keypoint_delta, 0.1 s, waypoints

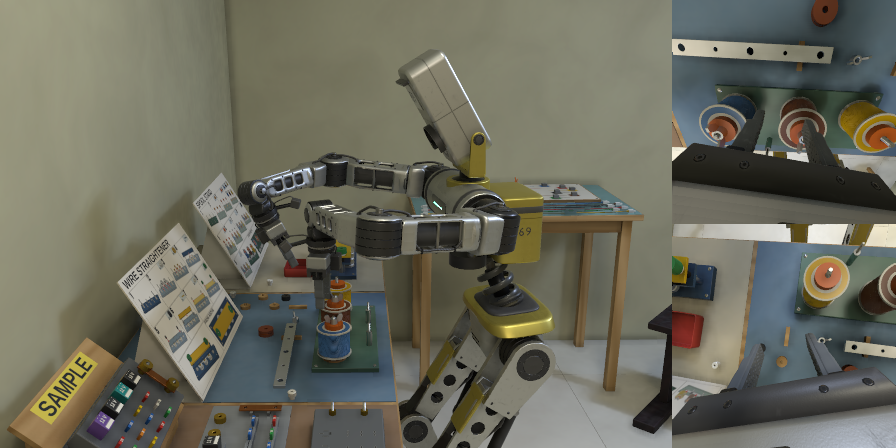R -136 585 1699, 41 90 13, 30 0 -95, 59. L -44 615 1488, 0 100 -1, 21 1 98, 53. Base. Camera 733, -1 28 96, 100 2 0

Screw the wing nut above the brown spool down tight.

R500499500501501500500501499 L517500513489500510488501501 B500500500
